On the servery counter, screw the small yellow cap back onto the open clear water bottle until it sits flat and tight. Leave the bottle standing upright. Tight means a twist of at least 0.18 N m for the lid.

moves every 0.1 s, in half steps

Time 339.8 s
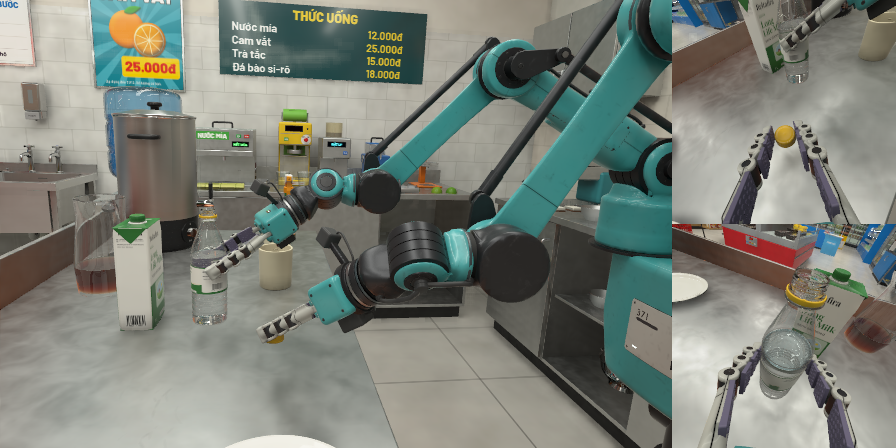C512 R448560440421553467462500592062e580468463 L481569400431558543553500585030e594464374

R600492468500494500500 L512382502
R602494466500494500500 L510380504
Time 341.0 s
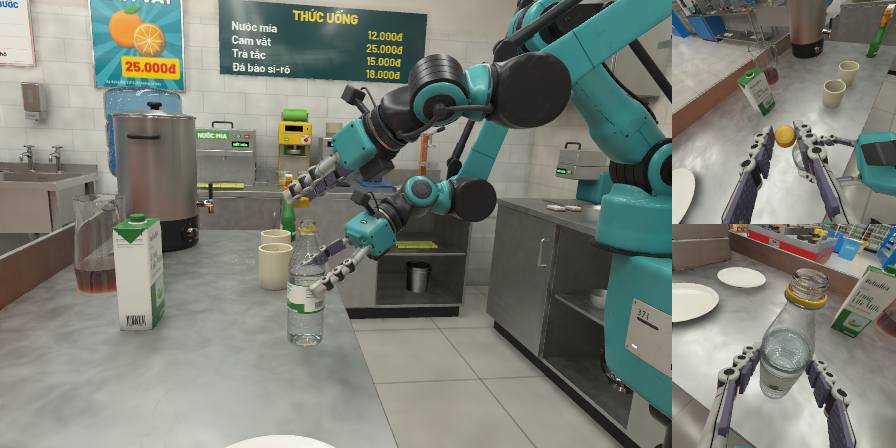C512 R492562426426553459452500588062e593451458 L489523418435557550561501579030e621436379

R512512492 L520500552502510500500
R506504496500498500500 L516500538
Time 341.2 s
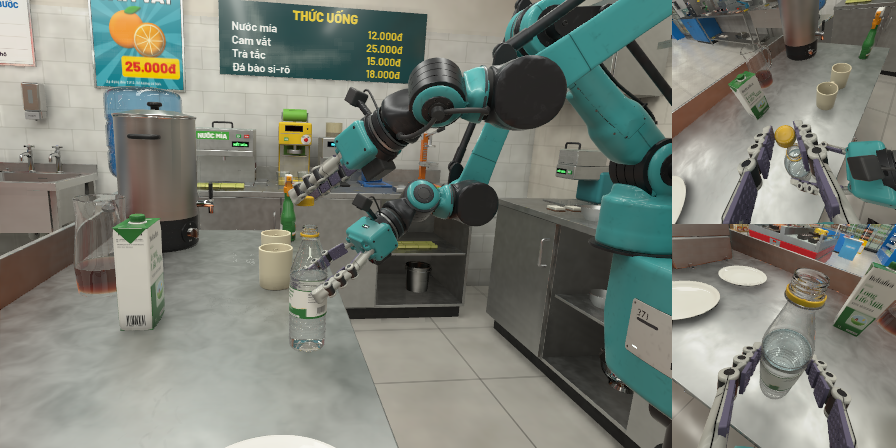C512 R493564425426553459452500588062e592452457 L491523423437557552563500577030e622436381

L510498522
L506498510500502500500
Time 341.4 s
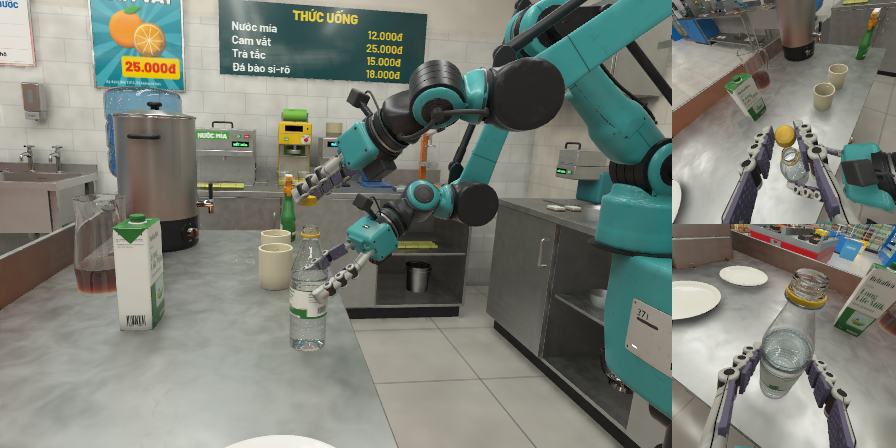C512 R493564425426553459451500587062e592452457 L491523425437557552564500577030e622436381

hold
hold
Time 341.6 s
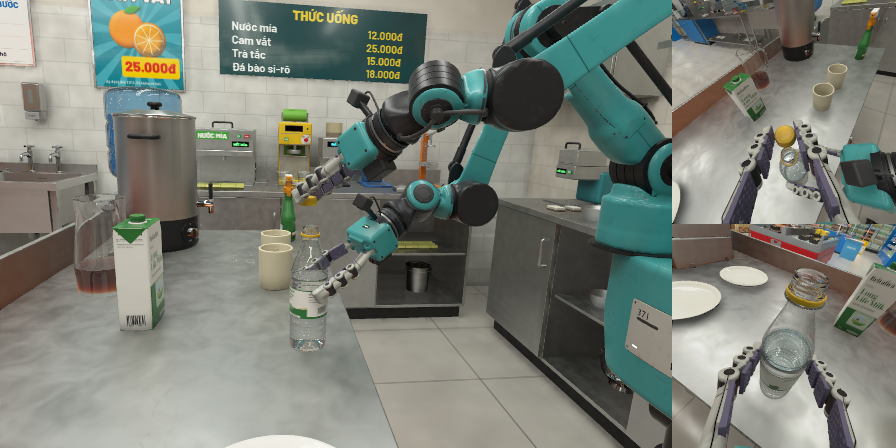C512 R493564425426553459451500587062e592452457 L491524425437557553564500577030e621436382

L504496500
hold
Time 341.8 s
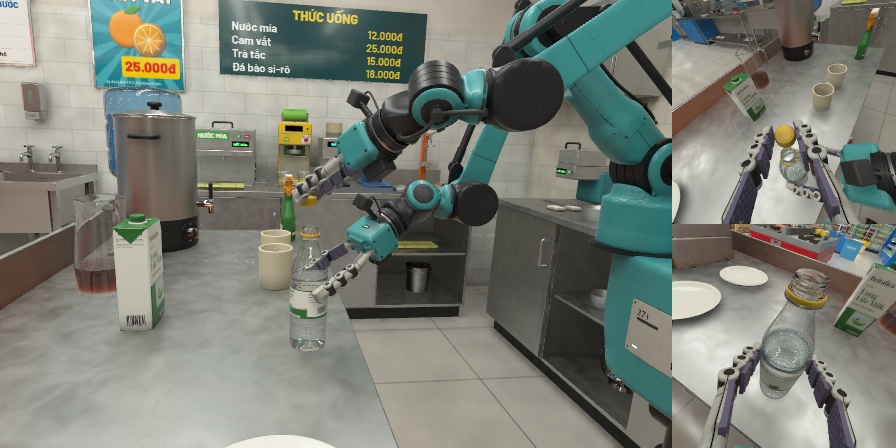C512 R493564425426553459451500587062e592452457 L491524425437557553564500577030e621436382

hold
hold
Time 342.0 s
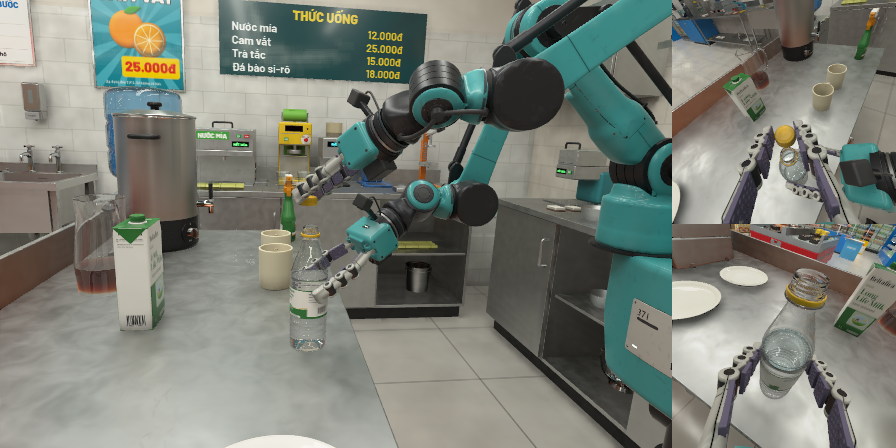C512 R493564425426553459451500587062e592452457 L491524425437557553564500577030e622436382

L506506492
L510518486
